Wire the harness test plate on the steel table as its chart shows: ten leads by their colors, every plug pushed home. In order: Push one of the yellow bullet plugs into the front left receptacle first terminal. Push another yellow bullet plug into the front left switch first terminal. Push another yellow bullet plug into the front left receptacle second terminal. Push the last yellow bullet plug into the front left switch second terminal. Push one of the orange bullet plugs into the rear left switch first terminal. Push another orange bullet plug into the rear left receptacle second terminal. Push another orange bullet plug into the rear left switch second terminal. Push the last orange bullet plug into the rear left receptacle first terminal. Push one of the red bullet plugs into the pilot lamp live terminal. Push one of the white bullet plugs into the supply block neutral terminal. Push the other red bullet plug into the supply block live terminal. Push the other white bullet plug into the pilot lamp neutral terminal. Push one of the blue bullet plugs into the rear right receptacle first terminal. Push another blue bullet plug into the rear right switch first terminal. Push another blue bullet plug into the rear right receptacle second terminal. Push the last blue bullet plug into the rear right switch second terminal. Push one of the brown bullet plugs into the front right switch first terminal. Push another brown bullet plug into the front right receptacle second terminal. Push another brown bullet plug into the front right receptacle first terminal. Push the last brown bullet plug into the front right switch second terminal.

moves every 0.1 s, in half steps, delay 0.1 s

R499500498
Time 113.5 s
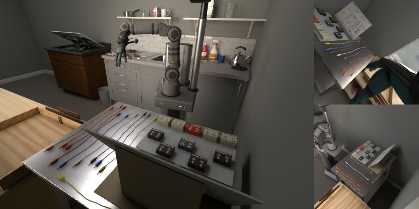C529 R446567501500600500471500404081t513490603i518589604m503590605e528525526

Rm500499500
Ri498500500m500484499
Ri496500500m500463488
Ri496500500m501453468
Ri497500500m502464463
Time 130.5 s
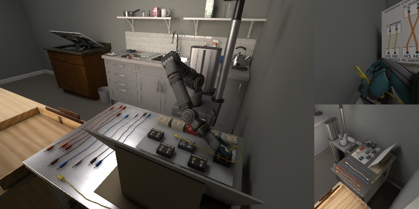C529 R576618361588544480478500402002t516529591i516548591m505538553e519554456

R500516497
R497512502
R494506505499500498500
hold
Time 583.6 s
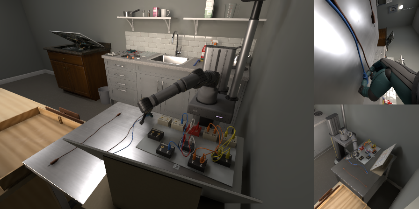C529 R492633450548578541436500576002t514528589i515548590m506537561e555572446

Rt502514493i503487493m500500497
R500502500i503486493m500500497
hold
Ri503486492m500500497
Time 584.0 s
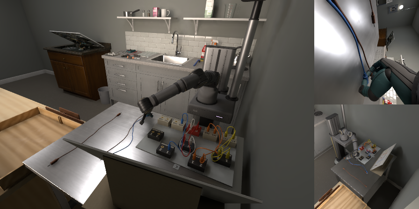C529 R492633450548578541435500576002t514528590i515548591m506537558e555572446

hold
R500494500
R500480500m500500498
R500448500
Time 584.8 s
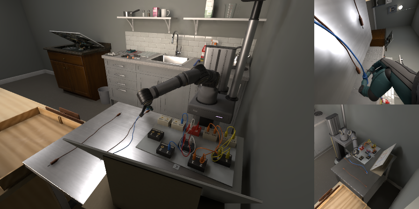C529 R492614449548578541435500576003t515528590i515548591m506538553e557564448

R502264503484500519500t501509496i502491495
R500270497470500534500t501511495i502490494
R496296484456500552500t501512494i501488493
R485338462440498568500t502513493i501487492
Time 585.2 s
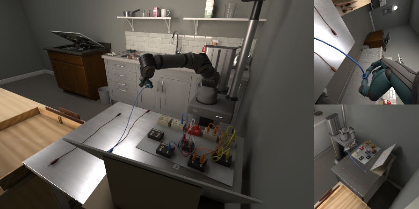C529 R491575447531592525435501576002t514528590i518548592m506538553e560551455

R472384434428498581500t502514493i500486491e580420536
R458424404419498590500t503512494i501488492e593432529
R444454375416498595500t503514492i502486490
R437466361414498596500
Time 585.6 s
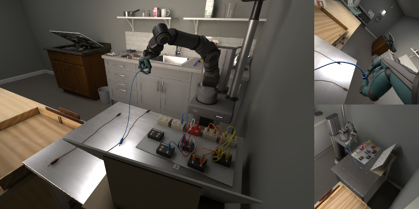C529 R483562431483597484434501575002t515528590i515547592m506538553e573540460

R435470359416498595500t502514492
R444466375421496589500t502515492i503485491
R456466398430496577500
R470460428446494561500
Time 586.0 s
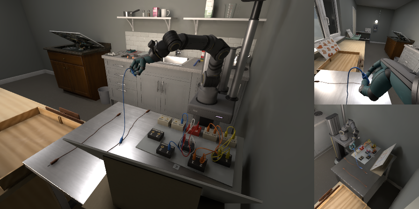C529 R474557413447569451433501574001t515528590i516547592m506538553e583538459

R481448457462494542500
R488428479475490528500
R488404497488488514500t502514494i502487492
R478388511495482506500t502512494i502489493
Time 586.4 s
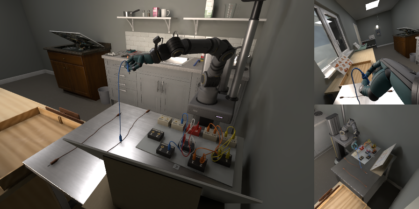C529 R471544407439548437428500570001t515529590i516547592m506538553e585538459

R465382520498476501500t501507497i501493496
R452392529500468500500t501508496i501491495
R441412538500462500500t502510495i502490494
R433438544498458501500t502512494i502489493
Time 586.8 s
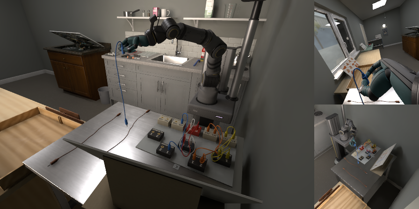C529 R465529410448548429419501559002t515528590i515547592m506538553e574535466

R427464545498456501500t502514493i503487492
R424482545498456501500t502515492i503486490
R424496545498460501500t502515492
R427512545498466501500
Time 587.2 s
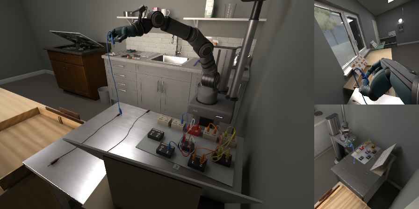C529 R454524416466548419408501539002t515528590i516547592m506538553e559539473

R428532544498472501500
R435562540498480501500
R446592534498486501500
R460612524t502514493i502487491
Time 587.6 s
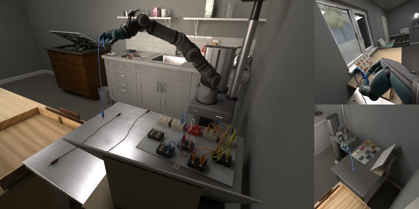C529 R443534423477547415403500526001t515528590i516547592m506538553e549544478

R479618515500496500500t501509496i501491495
R503606500500496500500t502510495i502490494
R531584485500494500500t502512494i503489493
R568558464500490500500t502513493i503487492
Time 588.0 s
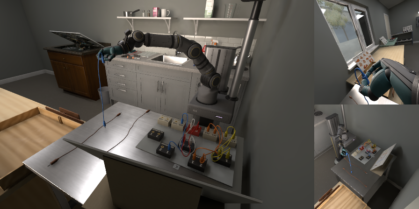C529 R442549424479546414403500524002t515528590i515547592m506538553e553540481

R605536444502486499500t502515492i503486491
R635532427502480499500i503486490
R658540415502474499500
R662554410502470499500
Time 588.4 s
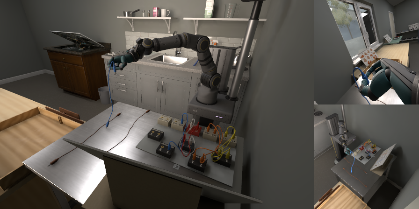C529 R461555414487546412401500515001t515528590i516547592m506538553e565532484

R653566412502464499500
R634576413502460499500
R615586413502458499500
R603598404499460498500
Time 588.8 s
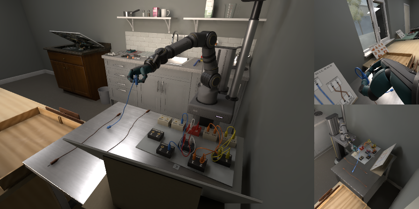C529 R487568398507547412400500492001t515528590i516547592m506538553e571529487

R600616393499464498500t502514493i503487491
R598638390500468500500t502512494i502488492e458528449
R592660395500474500500t501507497i501492496
R576668411500480500500i502493496
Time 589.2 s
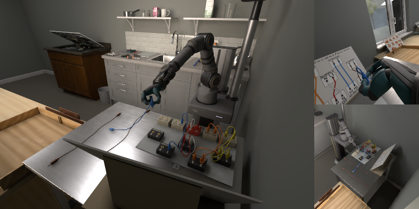C529 R503590381523547414403501475002t515528591i515547592m506538553e565533481

R555662436500486500500
R534640461501492502500
R516614481t501509496i501491494
R507582493t501508497i500492495
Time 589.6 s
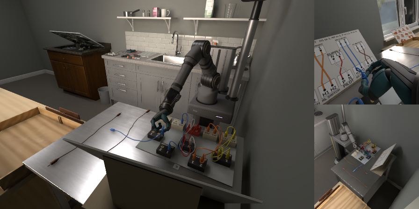C529 R509611374527547416405500470002t515528591i518547592m506538553e559541469

R502552499t501507497
R500526500
hold
R498504501t502508497i501493496
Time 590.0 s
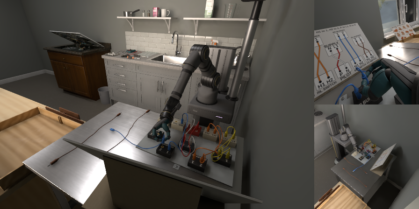C529 R509618374527547416405500470002t515528591i516547592m506538553e558544466

hold
hold
hold
hold
